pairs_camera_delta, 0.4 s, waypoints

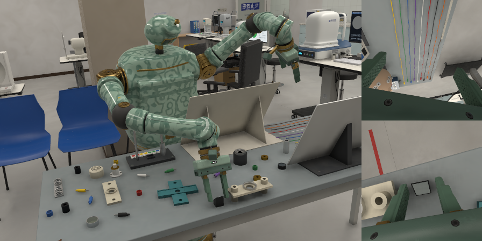R 117 237 1002, 19 98 -9, -95 16 -26, 44. L 450 -200 1312, 37 68 63, -21 -60 78, 110. Base. Camera 603, -7 -94 -34

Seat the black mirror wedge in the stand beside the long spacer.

R: position x=+1 y=+1 z=+1 grip=-40 | L: position x=+0 y=+0 z=+0 | base forward=+0 left=+0 turn_left=+0.0
